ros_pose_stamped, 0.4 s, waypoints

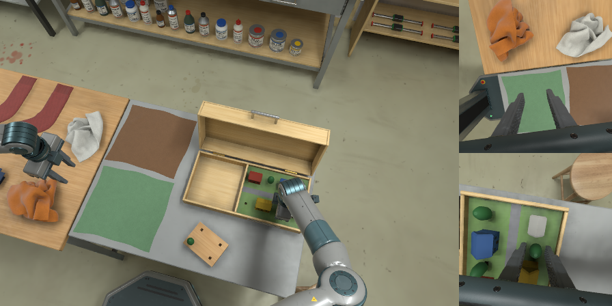R 598 -453 55, 0 0 -100, -100 0 0, 41. L 494 274 255, 0 0 -100, 100 1 0, 49. Base. Camera 268 -339 1265, 39 10 -92, 25 -97 0
right_pose: {position: {x: 0.5980, y: -0.4532, z: 0.0549}, orientation: {x: -0.707, y: 0.707, z: 0.000, w: 0.001}}
right_gripper: {position: 0.0407}
left_pose: {position: {x: 0.4938, y: 0.2745, z: 0.2547}, orientation: {x: 0.703, y: 0.711, z: 0.001, w: 0.002}}
left_gripper: {position: 0.0487}
base: {forward: 0.0000, left: 0.0000, turn_left: 0.000}

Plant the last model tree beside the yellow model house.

right_pose: {position: {x: 0.5962, y: -0.4488, z: 0.1080}, orientation: {x: -0.707, y: 0.707, z: 0.000, w: 0.001}}
left_pose: {position: {x: 0.4940, y: 0.2745, z: 0.2546}, orientation: {x: 0.703, y: 0.711, z: 0.001, w: 0.002}}
base: {forward: -0.0001, left: 0.0000, turn_left: 0.000}
